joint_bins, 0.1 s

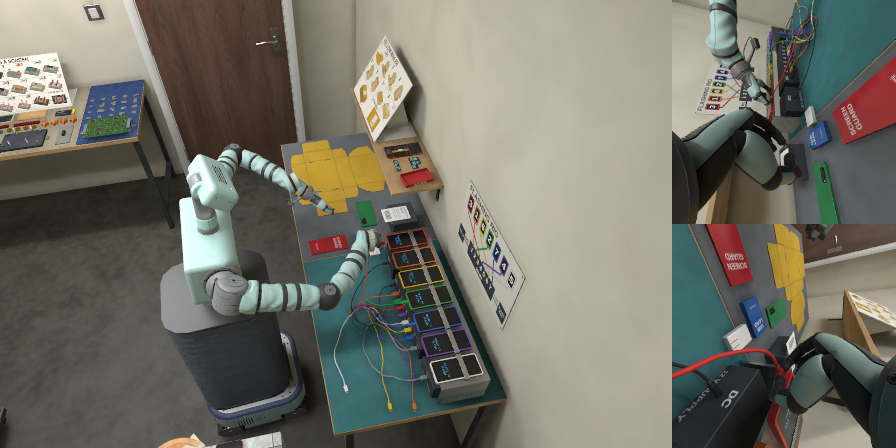R joints 74 23 -64 63 79 -44 -33, 638 39 132, 56 -4 -83, 7 100 0, 3, tips 14 28 90, 15 48 92, 6 38 52. L joints 27 76 -39 122 50 -34 2, 486 260 144, 58 12 -81, -43 89 -17, 7, tips 15 -25 90, 15 -54 91, 6 -37 62. Torso joints 281. Base. Camera 196 -1119 1635, 15 65 -75, 97 -26 -3

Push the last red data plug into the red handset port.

128 127 128 125 132 128 123 0 128 126 129 127 130 129 128 128 128 128 128 128 128 128 128 128 24 128 128 128 128 128 128 128 128 128 128 128 128 128
